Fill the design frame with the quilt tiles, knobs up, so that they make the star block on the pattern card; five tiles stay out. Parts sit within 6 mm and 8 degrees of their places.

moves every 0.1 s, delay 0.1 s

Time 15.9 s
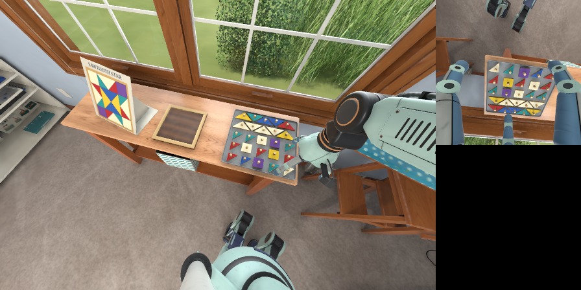C563 R567612291500600501420499559142t500418647i571541647m429541647e553503220

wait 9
R500500500500501500500t500501500i499500500m501500500
R500500500500508500500t500512500i490494500m510494500
R500500500500514500500
R500500500500510500500t500510499i491495499m509495499
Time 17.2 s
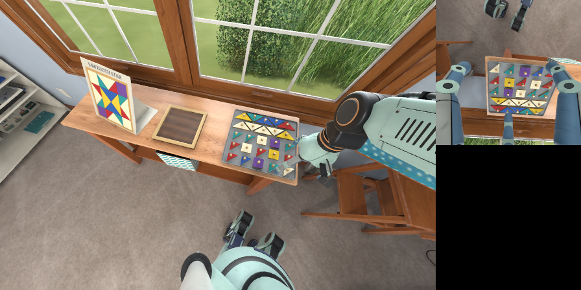C563 R567612291500600501427499568128t500428647i562536647m438536647e553503220

Rt500507499i491495499m509495499
Rt500506500i490495500m510495500
Rt500505500i490494500m510494500
Rt500506500i489494500m511494500
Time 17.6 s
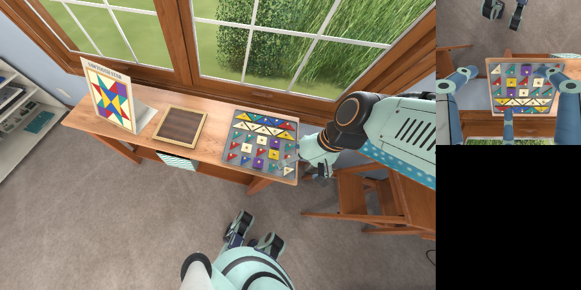C563 R567612291500600501428499570106t500436647i551530647m449530647e553503220

Rt500507500i490494500m510494500
Rt500508500i490494500m510494500 B500502502
Rt500509500i490494500m510494500 B501506506
Rt500509500i490494500m510494500 B502511511
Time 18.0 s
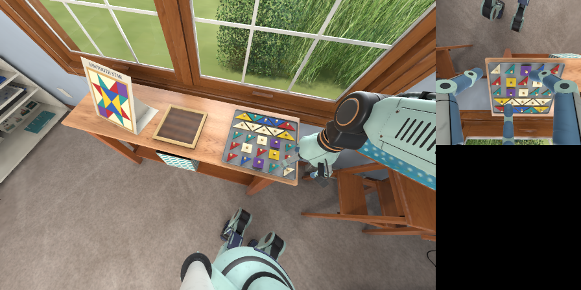C563 R567612292499600501428499570081t500446646i539523647m461523647e553503220

Rt500509500i490494500m510494500 B502517517
Rt500511500i490494500m510494500 B503522522
Rt500512500i490494500m511494500 B503525525
Rt500512500i489494500m511494500 B504528528
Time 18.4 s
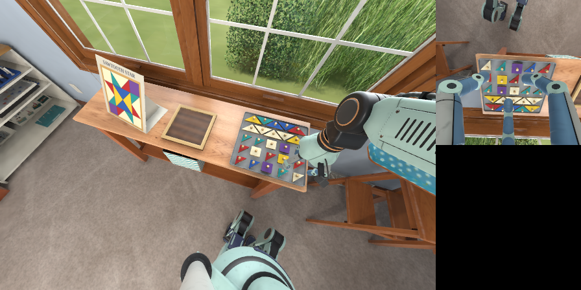C563 R567612291500600501428499570054t500459647i527516647m473516647e553503220

Rt500512500i489494500m511494500 B504532532
Rt500512500i495497500m505497500 B504535534
Rt500512500i495497500m505497500 B504536536
Rt500507500i498499499m502499499 B505536536
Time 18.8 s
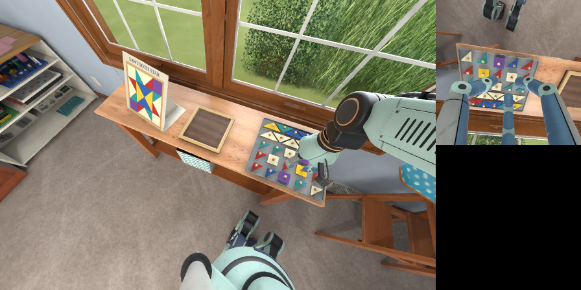C563 R567612291500600501428499570030t500474647i518511647m482511647e554503219

Rt500502499i493496498m507496498 B505536536
Rt500502500i499499500m501499500 B504535536
Rt500503499i496498499m504498499 B504534534
Rt500501501i502501501m498501501 B504532532
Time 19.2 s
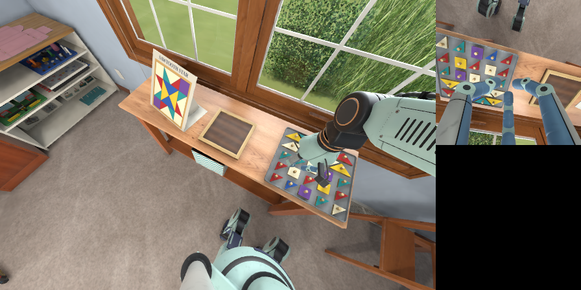C563 R567612291500600501428499570021t500479646i514508646m486508646e554503220

Rt500501500i499499500m501499500 B503529529
Rt500504499i495497498m504497498 B503525526
Rt500503500i501501500m498501500 B503521521
Rm497502501 B502516516
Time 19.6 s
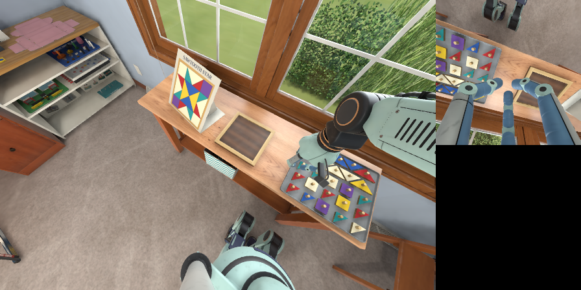C563 R567612291500600501428499570015t500482646i512507645m488507645e554503220

B502512512
Ri502501501 B501507507
hold
hold
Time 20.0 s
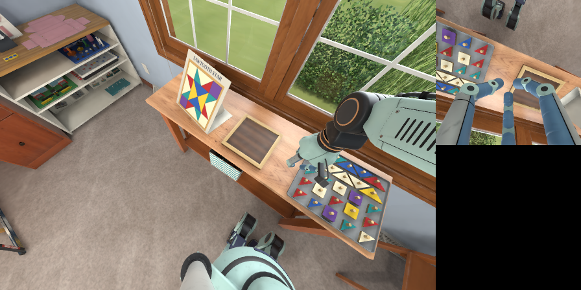C563 R567612291500600500428499570021t500482647i516509647m484509647e554503219

R508504498500504500500
R517510498500509500500
R533518496500517500500
R547525493500525500500
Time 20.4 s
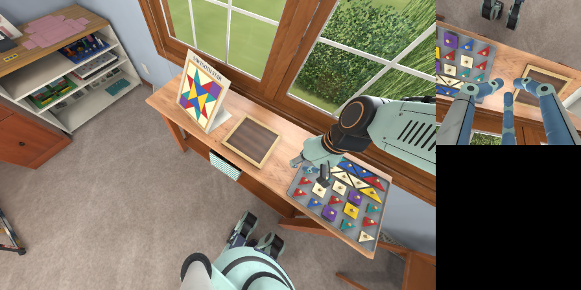C563 R575616290499600501439499579021t500482647i516509647m484509647e555504223

R558530491500531500500
R564533491500534499500
R566533490500535499500
R567533490499535499500
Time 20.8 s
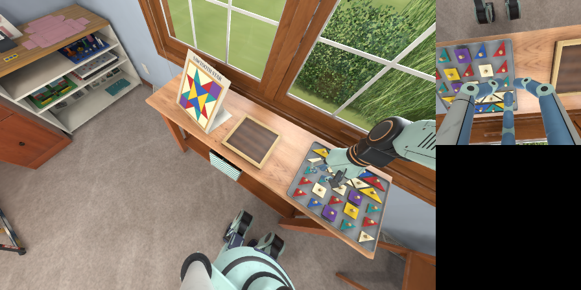C563 R602630287499600501484499599021t500482647i516509647m484509647e566510234

R566533490499535499500
R564534491500534498500
R556535492500529498500
R546536493500525498500
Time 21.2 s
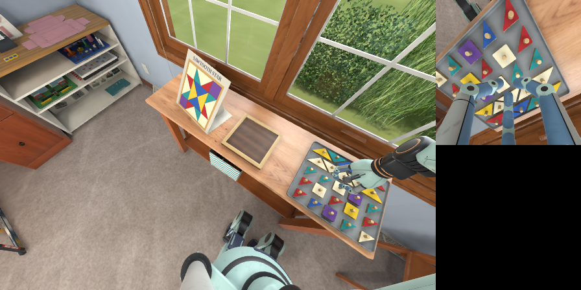C563 R629645283499600500533500594021t500482647i516509647m484509647e583522243

R532532495500517498500
R518525497500510499500
R508516499
R502509500
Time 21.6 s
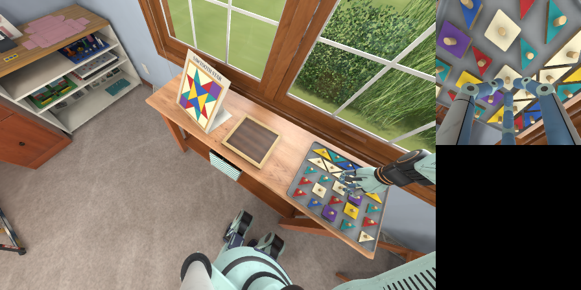C563 R639656282499600500549501587021t500482647i516509647m484509647e592530246

hold
R500501500
hold
hold
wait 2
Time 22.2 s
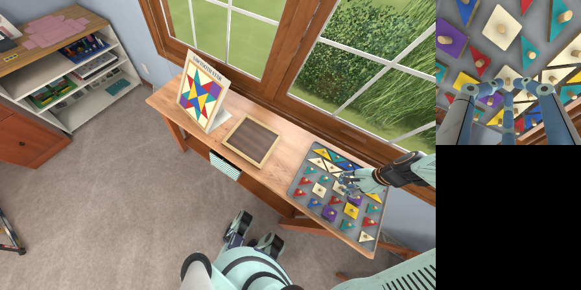C563 R639657282500600500549500587021t500482647i516509647m484509647e593530247

hold
R499500501
hold
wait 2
R500505499
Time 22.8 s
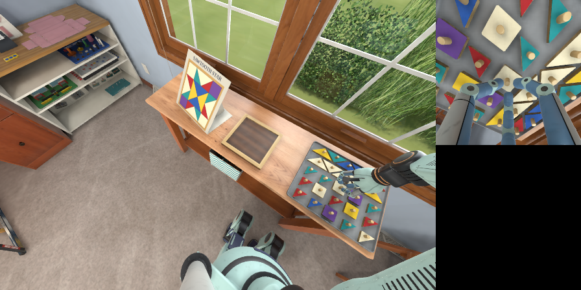C563 R638657282500600500549500587021t500482647i516509647m484509647e593530247

R500509499i499499500m501499500
R500510499t500504499i495497498m505497498
R500509499t500505500i496497500m504498500
R500506499i496498500m504498500
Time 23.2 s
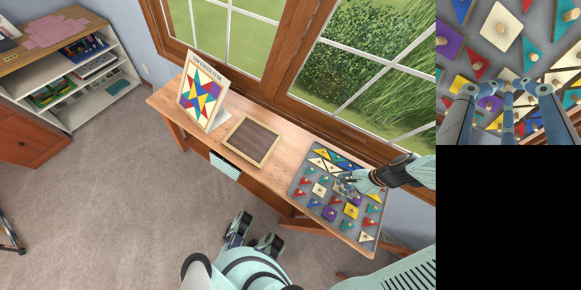C563 R638661282500600500549500587014t500485646i513507646m487507646e594533248

R500503500t500504501i497498501m503498501
R500502500t500504500i496498500m504498500
Rt500501500i495497500m500499500
Rt500503498i496498497m504497497
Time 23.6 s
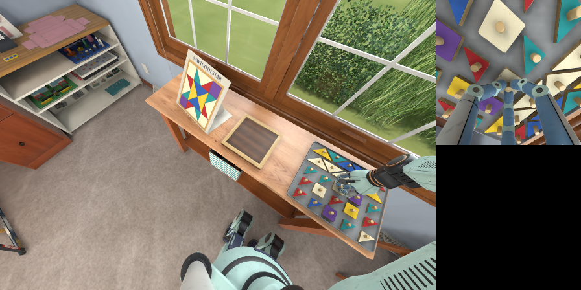C563 R639662282500600500549500587009t500488647i511506648m489507647e594533248

R500500500t500506497i492495495m508495495
R500499500i494496496m508496496
R500490500
R500481500i494496496
